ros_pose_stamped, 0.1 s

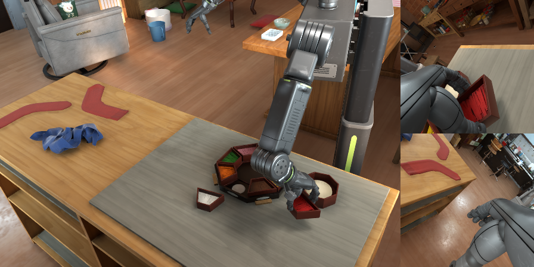R 565 -59 1135, 0 0 -100, 100 0 0, 81, tips 13 -10 103, 18 89 104, 3 90 105, -11 90 102, -24 88 86. L 21 616 947, 0 1 -100, 71 70 1, 52, tips 12 -7 104, 20 -71 105, 6 -71 105, -8 -34 51, -18 -33 46. Base. Camera -20 1296 1681, 34 -73 -59, -93 -36 -9
right_pose: {position: {x: 0.5652, y: -0.0591, z: 1.1349}, orientation: {x: 0.707, y: 0.707, z: -0.002, w: 0.000}}
right_gripper: {position: 0.0806}
right_thumb: {thumb_x: 0.0125, thumb_y: -0.0104, thumb_z: 0.1033}
right_index: {index_x: 0.0177, index_y: 0.0890, index_z: 0.1043}
right_middle: {middle_x: 0.0033, middle_y: 0.0896, middle_z: 0.1053}
right_ring: {ring_x: -0.0105, ring_y: 0.0899, ring_z: 0.1022}
right_little: {little_x: -0.0237, little_y: 0.0878, little_z: 0.0858}
left_pose: {position: {x: 0.0210, y: 0.6157, z: 0.9470}, orientation: {x: -0.386, y: -0.923, z: -0.003, w: 0.001}}
left_gripper: {position: 0.0520}
left_thumb: {thumb_x: 0.0121, thumb_y: -0.0068, thumb_z: 0.1045}
left_index: {index_x: 0.0200, index_y: -0.0715, index_z: 0.1051}
left_middle: {middle_x: 0.0056, middle_y: -0.0714, middle_z: 0.1050}
left_ring: {ring_x: -0.0084, ring_y: -0.0337, ring_z: 0.0506}
left_little: {little_x: -0.0177, little_y: -0.0329, little_z: 0.0458}
base: {forward: 0.0000, left: 0.0000, turn_left: 0.000}

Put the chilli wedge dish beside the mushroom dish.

right_pose: {position: {x: 0.5655, y: -0.0593, z: 1.1347}, orientation: {x: 0.707, y: 0.707, z: -0.001, w: 0.000}}
left_pose: {position: {x: 0.0490, y: 0.5556, z: 0.9526}, orientation: {x: -0.424, y: -0.906, z: -0.001, w: -0.001}}
left_gripper: {position: 0.0371}
left_thumb: {thumb_x: 0.0131, thumb_y: -0.0240, thumb_z: 0.1030}
left_index: {index_x: 0.0195, index_y: -0.0635, index_z: 0.1045}
left_middle: {middle_x: 0.0053, middle_y: -0.0626, middle_z: 0.1038}
left_ring: {ring_x: -0.0084, ring_y: -0.0338, ring_z: 0.0498}
left_little: {little_x: -0.0175, little_y: -0.0329, little_z: 0.0450}
base: {forward: 0.0000, left: 0.0001, turn_left: 0.000}
